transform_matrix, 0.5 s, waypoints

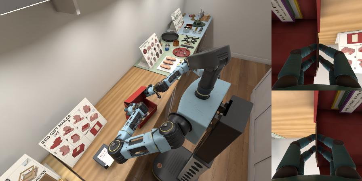R 492 -113 174, 70 5 -71, -7 100 0, 0, tips 19 -7 130, 19 6 130, -19 7 130, -19 -6 130. L 490 118 174, 71 -5 -71, 6 100 -1, 0, tips 18 8 129, 19 -4 130, -19 -6 130, -19 6 131. Base. Camera -12 517 1059, 48 -49 -73, -76 -65 -7
right matrix: -0.707 -0.073 0.703 0.492 -0.049 0.997 0.054 -0.113 -0.705 0.004 -0.709 0.174; gripper: 0.000; thumb: 0.019 -0.007 0.130; index: 0.019 0.006 0.130; middle: -0.019 0.007 0.130; ring: -0.019 -0.006 0.130
left matrix: -0.707 0.055 0.705 0.490 0.033 0.998 -0.045 0.118 -0.707 -0.009 -0.708 0.174; gripper: 0.000; thumb: 0.018 0.008 0.129; index: 0.019 -0.004 0.130; middle: -0.019 -0.006 0.130; ring: -0.019 0.006 0.131
base: 0.000 0.000 0.000

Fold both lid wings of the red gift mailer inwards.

right matrix: -0.455 0.027 0.890 0.465 0.021 1.000 -0.020 -0.108 -0.890 0.009 -0.456 0.157; thumb: 0.019 0.013 0.119; index: 0.019 -0.024 0.109; middle: -0.019 -0.023 0.109; ring: -0.019 0.025 0.108
left matrix: -0.452 -0.044 0.891 0.463 -0.031 0.999 0.034 0.113 -0.891 -0.012 -0.453 0.156; thumb: 0.018 -0.011 0.119; index: 0.019 0.024 0.110; middle: -0.019 0.024 0.108; ring: -0.019 -0.026 0.107
